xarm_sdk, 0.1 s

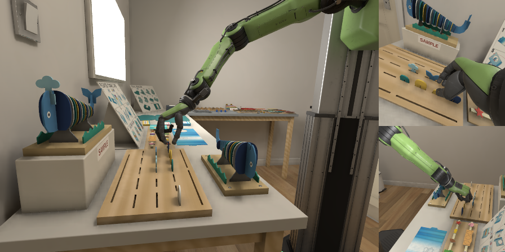R 260 -672 73, 29 8 -95, 38 -92 4, 14, tips 15 32 124, 23 61 126, 7 61 125, -10 40 66. Base. Camera 904 -457 250, -96 -22 -18, -23 97 3
arm.set_servo_cartesian([259.6, -671.9, 72.8, 177.5, -17.1, 23.3])
arm.set_gripper_position(122)
arm.move_thumb(15.3, 32.5, 124.2)
arm.move_index(23.5, 61.0, 125.8)
arm.move_middle(6.5, 61.3, 125.0)
arm.move_ring(-9.8, 40.3, 66.2)
base.move(0.0, 0.0, 0.0)

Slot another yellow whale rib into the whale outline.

arm.set_servo_cartesian([260.4, -671.8, 45.9, 177.5, -17.2, 23.3])
arm.set_gripper_position(126)
arm.move_thumb(15.5, 31.9, 124.5)
arm.move_index(23.1, 61.7, 125.7)
arm.move_middle(6.7, 60.9, 125.1)
arm.move_ring(-9.8, 40.3, 66.3)
